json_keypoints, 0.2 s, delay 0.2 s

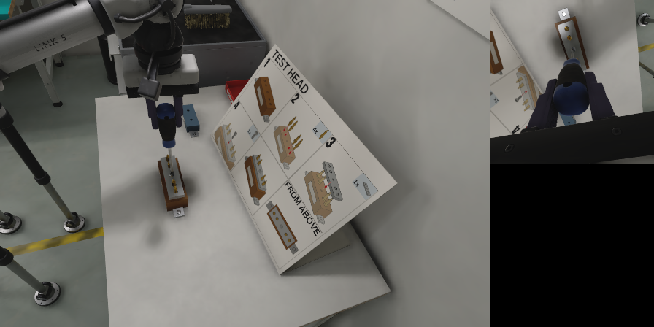R 690 -166 223, 1 -1 -100, -98 -20 -1, 31. Camera 764 -583 617, 13 63 -77, 99 -5 13
{"arm": {"points": [688.6, -164.8, 342.9, 714.7, -160.4, 223.1, 664.8, -170.8, 222.7]}}

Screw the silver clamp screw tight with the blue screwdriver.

{"arm": {"points": [689.1, -163.5, 342.7, 698.9, -144.9, 222.7, 682.2, -183.3, 222.7]}}
